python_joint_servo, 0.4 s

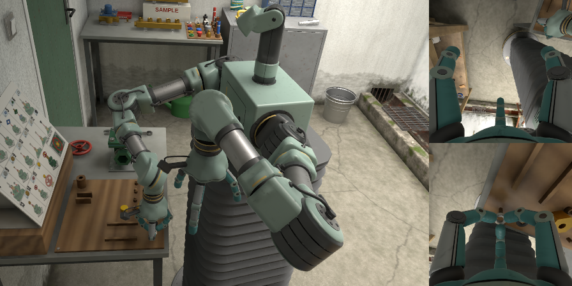R joints 77 2 -106 104 -135 93 2, 353 71 33, 0 0 -100, -24 -97 0, 15, tips 0 -16 133, 13 7 133, -14 8 132. L joints 119 68 -81 137 -104 134 -35, 278 299 366, 0 0 -100, 50 -87 0, 142, tips 0 82 147, 71 -41 147, -71 -41 147. Torso joints 411. Base. Camera 487 890 967, -29 -77 -57, -95 29 9
right.servo_j([1.341, 0.031, -1.841, 1.815, -2.362, 1.630, 0.035])
right.gripper.move(0.015)
right.move_thumb(0.000, -0.016, 0.133)
right.move_index(0.013, 0.007, 0.133)
right.move_middle(-0.014, 0.008, 0.132)
left.servo_j([2.085, 1.188, -1.410, 2.391, -1.822, 2.333, -0.610])
left.gripper.move(0.142)
left.move_thumb(0.000, 0.082, 0.147)
left.move_index(0.071, -0.041, 0.147)
left.move_middle(-0.071, -0.041, 0.147)
torso.move(0.411)
base.move(0.000, 0.000, 0.000)

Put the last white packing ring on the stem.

right.servo_j([1.381, 0.118, -1.836, 1.909, -2.345, 1.635, 0.021])
right.gripper.move(0.001)
right.move_thumb(0.000, -0.010, 0.129)
right.move_index(0.005, 0.003, 0.127)
right.move_middle(-0.006, 0.003, 0.127)
left.servo_j([2.085, 1.185, -1.409, 2.392, -1.821, 2.332, -0.607])
